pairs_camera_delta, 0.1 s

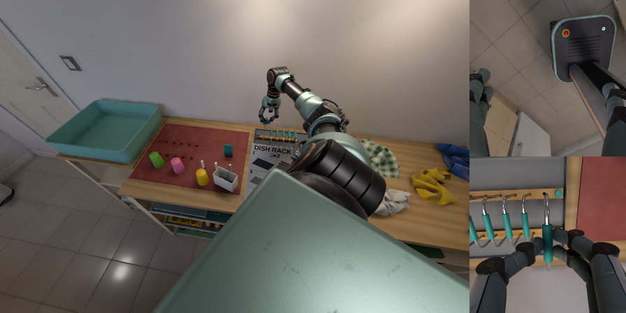R 173 -192 862, -4 63 78, -99 -13 6, 7, tips 0 -12 145, 12 12 146, -12 12 147. L -239 630 435, 6 63 77, 75 -54 38, 126, tips 0 75 145, 12 -74 147, -12 -74 147. Base. Head -50 51. Camera 1602, 0 -63 -78

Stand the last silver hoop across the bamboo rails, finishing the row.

R: position x=-4 y=-1 z=+4 rotation rx=-0.3 ry=+0.2 rz=-0.2 grip=-7 thumb thumb_x=+0 thumb_y=+11 thumb_z=-5 index index_x=+0 index_y=-8 index_z=-3 middle middle_x=+0 middle_y=-9 middle_z=-4 | L: position x=-3 y=-2 z=+3 rotation rx=-0.2 ry=+0.1 rz=-0.1 | base forward=+1 left=+0 turn_left=+0.1 | head pan=+0.1 tilt=+0.0
